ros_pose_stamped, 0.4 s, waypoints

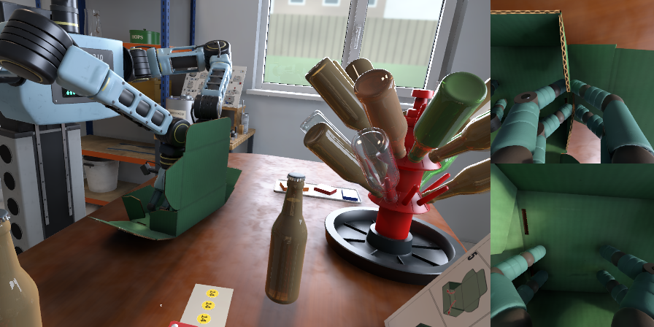R 437 -28 760, 0 0 -100, -7 100 0, 63, tips 19 -39 124, 19 40 123, -19 40 124, -19 -41 124. L 422 141 800, 0 0 -100, 2 100 0, 0, tips 19 3 130, 19 -11 132, -19 -6 130, -19 8 129. Base. Camera 907 -622 1136, -41 87 -29, 89 44 7
right_pose: {position: {x: 0.4373, y: -0.0284, z: 0.7601}, orientation: {x: -0.037, y: 0.999, z: -0.002, w: 0.001}}
right_gripper: {position: 0.0632}
right_thumb: {thumb_x: 0.0188, thumb_y: -0.0393, thumb_z: 0.1239}
right_index: {index_x: 0.0186, index_y: 0.0401, index_z: 0.1234}
right_middle: {middle_x: -0.0186, middle_y: 0.0402, middle_z: 0.1235}
right_ring: {ring_x: -0.0186, ring_y: -0.0406, ring_z: 0.1239}
left_pose: {position: {x: 0.4216, y: 0.1408, z: 0.7997}, orientation: {x: -0.008, y: -1.000, z: 0.000, w: 0.001}}
left_gripper: {position: 0.0000}
left_thumb: {thumb_x: 0.0185, thumb_y: 0.0030, thumb_z: 0.1298}
left_index: {index_x: 0.0186, index_y: -0.0112, index_z: 0.1322}
left_middle: {middle_x: -0.0186, middle_y: -0.0060, middle_z: 0.1301}
left_ring: {ring_x: -0.0186, ring_y: 0.0084, ring_z: 0.1293}
base: {forward: 0.0000, left: 0.0000, turn_left: 0.000}

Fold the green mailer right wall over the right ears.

right_pose: {position: {x: 0.4373, y: -0.0284, z: 0.7541}, orientation: {x: -0.034, y: 0.999, z: -0.001, w: 0.000}}
right_gripper: {position: 0.0631}
right_thumb: {thumb_x: 0.0191, thumb_y: -0.0386, thumb_z: 0.1245}
right_index: {index_x: 0.0186, index_y: 0.0408, index_z: 0.1237}
right_middle: {middle_x: -0.0186, middle_y: 0.0382, middle_z: 0.1245}
right_ring: {ring_x: -0.0186, ring_y: -0.0422, ring_z: 0.1245}
left_pose: {position: {x: 0.4242, y: 0.1310, z: 0.7857}, orientation: {x: -0.038, y: -0.998, z: -0.003, w: -0.041}}
left_thumb: {thumb_x: 0.0183, thumb_y: 0.0049, thumb_z: 0.1286}
left_index: {index_x: 0.0186, index_y: -0.0041, index_z: 0.1300}
left_middle: {middle_x: -0.0186, middle_y: -0.0069, middle_z: 0.1300}
left_ring: {ring_x: -0.0186, ring_y: -0.0005, ring_z: 0.1283}
base: {forward: -0.0001, left: 0.0001, turn_left: 0.001}
